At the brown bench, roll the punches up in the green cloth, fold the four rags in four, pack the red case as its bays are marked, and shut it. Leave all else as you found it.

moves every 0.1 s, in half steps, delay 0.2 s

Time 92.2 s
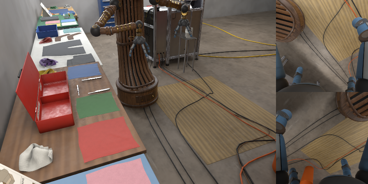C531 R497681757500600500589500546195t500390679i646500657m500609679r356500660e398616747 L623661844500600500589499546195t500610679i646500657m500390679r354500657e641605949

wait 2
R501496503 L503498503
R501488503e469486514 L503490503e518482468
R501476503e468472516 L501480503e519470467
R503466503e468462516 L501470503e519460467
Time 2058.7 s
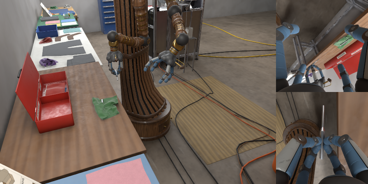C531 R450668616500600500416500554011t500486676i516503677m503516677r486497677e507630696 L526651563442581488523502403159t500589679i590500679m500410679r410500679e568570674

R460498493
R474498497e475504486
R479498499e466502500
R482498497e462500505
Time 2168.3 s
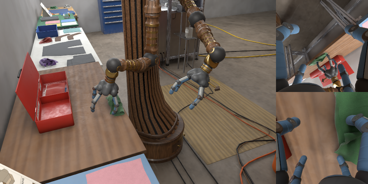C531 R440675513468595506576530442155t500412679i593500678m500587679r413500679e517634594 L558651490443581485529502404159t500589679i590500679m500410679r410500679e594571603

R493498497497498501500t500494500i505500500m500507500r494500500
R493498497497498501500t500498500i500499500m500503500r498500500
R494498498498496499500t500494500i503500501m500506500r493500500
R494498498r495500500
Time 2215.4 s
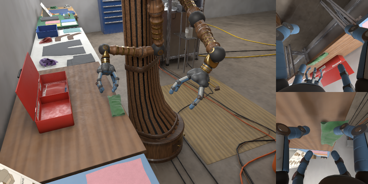C531 R443669550511576436586461468092t500443679i555500678m500555678r445500679e533628629 L558651490443581485529502404159t500589679i590500679m500410679r410500679e594570603

R496508516492496488500t500500501i503500501m500503501r497500501
Rt500499501i505500501m500505501r495500501
R499498502
Rm500501500
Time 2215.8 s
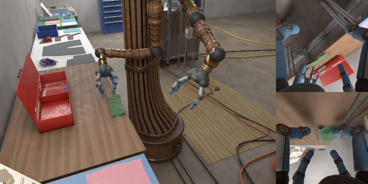C531 R443671554522568430582448475087t500445679i552500678m500552678r448500678e529630625 L558651490443581485529502404159t500589679i590500679m500410679r410500679e594570603

R500498500504500501500t500498500i503500500m500503500r497500500
R506492489512500507500t500497500i503500500m500503500r497500500
R511484476521502512500
R514478469527502514500t500495500i505500500m500505500r495500500e500492528
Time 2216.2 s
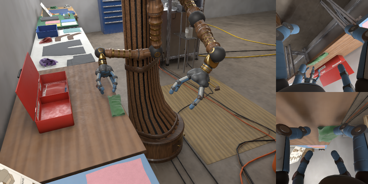C531 R443671554522569431582448475090t500445679i555500679m500555679r445500679e528630625 L558651490443581485529502404159t500589679i590500679m500410679r410500679e594570603

R516478468529500515500t500498500i502500500m500502500r498500500
R514480467526500516500t500494500i506500500m500506500r494500500
R514480469526500516500t500498500i503500500m500503500r497500500
R514480469526500516500t500493500i507500500m500507500r493500500
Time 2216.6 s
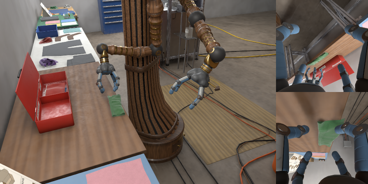C531 R445668548514582445586463466099t500440679i559500679m500559679r441500679e529628630 L558651490443581485529502404159t500589679i590500679m500410679r410500679e594570603

R516482468526500516500t500498500i502500500m500502500r498500500
R519496473526500516500t500493500i507500500m500507500r493500500
R523512479525502518500t500498500i503500500m500503500r497500500
R525520479525502520500t500493500i508500500m500508500r492500500
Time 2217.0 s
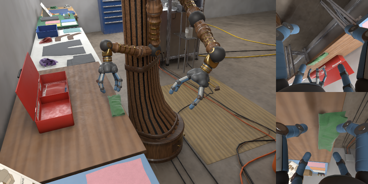C531 R448664541503593462590481460110t500435679i565500679m500565679r435500679e525629629 L558651490443581485529502404159t500589679i590500679m500410679r410500679e594570603

R525518479525502520500t500498500i503500500m500503500r497500500
R525518479525502520500t500493500i507500500m500507500r493500500
R523520479523502519500t500498500i502500500m500502500r498500500
R515528489515500512500t500493500i507500500m500507500r493500500
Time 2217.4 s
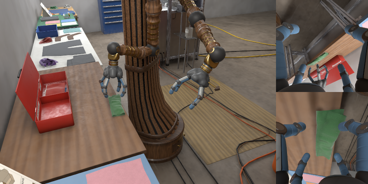C531 R453668537488598481590502457122t500429679i571500679m500571679r429500679e522629629 L558651490443581485529502404159t500589679i590500679m500410679r410500679e594570603

R505536498504500506500t500498500i503500500m500503500r497500500
R499540502t500493500i507500500m500507500r493500500e508498507
R499538504t500498500i503500500m500503500r497500500
R499528502t500498500m500503500
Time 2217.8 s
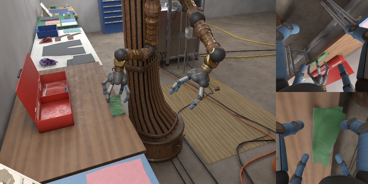C531 R456673534479597493589516457132t500424679i575500679m500575679r425500679e520629629 L558651490443581485529502404159t500589679i590500679m500410679r410500679e594570603

R500518500t500501500i499500500m500499500r501500500
R498512499m500499500
R497512501t500502500i498500500m500498500r502500500
R497512501t500504500i495500500m500495500r505500500
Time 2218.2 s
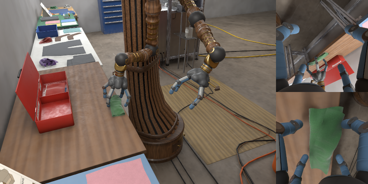C531 R456681534478597492589516457139t500421679i579500679m500579679r421500679e521629630 L558651490443581485529502404159t500589679i590500679m500410679r410500679e594570603

R497510501t500501500i499500500m500499500r501500500
R499506502t500503500i495500500m500495500r505500500
Rt500499500i501500500m500501500r499500500
hold
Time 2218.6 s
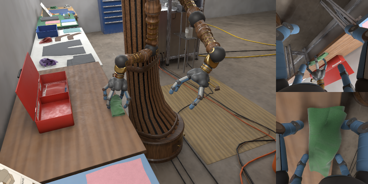C531 R456684533478597492589516457132t500424679i576500679m500576679r424500679e521629630 L558651490443581485529502404159t500589679i590500679m500410679r410500679e594570603

hold
R500494504t500496500i504500500m500504500r496500500
R504490506t500497500
R507490505t500494500i506500500m500506500r494500500
R507488505t500498500i503500500m500503500r497500500
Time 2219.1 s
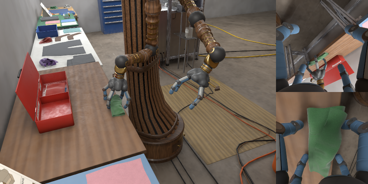C531 R456684534478597492589516457135t500422679i577500679m500577679r423500679e521629630 L558651490443581485529502404159t500589679i590500679m500410679r410500679e594570603

R504476506501500498500
R500466504502498494500t500503500i499500500m500499500r501500500
R500460504503500493500t500502500
R500462504503500493500t500504500i497500500m500497500r502500500
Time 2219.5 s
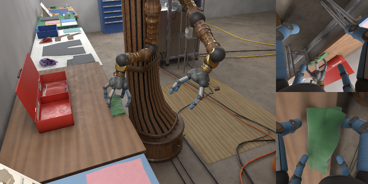C531 R457681534479597492589516457143t500418679i581500679m500581679r419500679e521628631 L558651490443581485529502404159t500589679i590500679m500410679r410500679e594570603

R498476506502502494500t500501500r503500500
R496492505t500505500i492500500m500492500r508500500
R497498503501504498500t500502500i496500500m500496500r504500500
R497498501501504498500t500502500i495500500m500495500r505500500
